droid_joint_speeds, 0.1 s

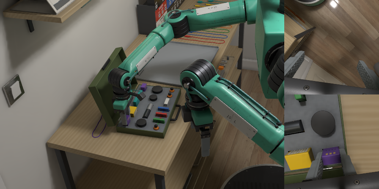R joints 83 -1 -100 58 -91 78 -112, 671 78 55, 0 -1 -100, 14 99 -1, 33. L joints 110 96 -81 125 106 -115 49, 342 491 343, -1 0 -100, -30 96 0, 110. Torso joints 660. Base. Camera 295 1333 1118, 19 -79 -59, -98 -16 -10

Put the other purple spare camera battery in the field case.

[-0.01, 0.01, -0.01, 0.02, -0.01, -0.01, 0.01, 1.00, 0.00, 0.00, 0.00, 0.00, 0.00, 0.00, 0.00, 0.00, 0.000, 0.000, 0.000, 0.00]
